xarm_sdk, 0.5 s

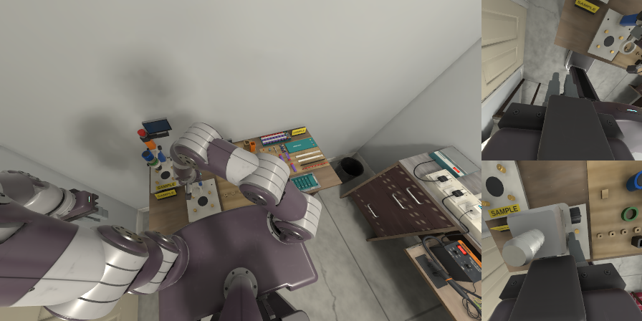R 390 116 181, 26 0 -97, 0 -100 1, 28. L 231 373 416, 1 0 -100, 14 -99 0, 13. Base. Camera 6 -16 931, 50 -14 -86, -27 -96 0
right.set_servo_cartesian([390.5, 116.3, 180.7, 179.7, -14.9, 0.2])
right.set_gripper_position(249)
left.set_servo_cartesian([231.0, 372.6, 416.2, 179.9, -0.3, 8.1])
left.set_gripper_position(115)
base.move(0.0, 0.0, 0.0)

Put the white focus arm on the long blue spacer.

right.set_servo_cartesian([390.9, 116.4, 170.7, 179.7, -15.0, 0.2])
right.set_gripper_position(1)
left.set_servo_cartesian([231.2, 372.4, 416.2, 179.9, -0.3, 8.1])
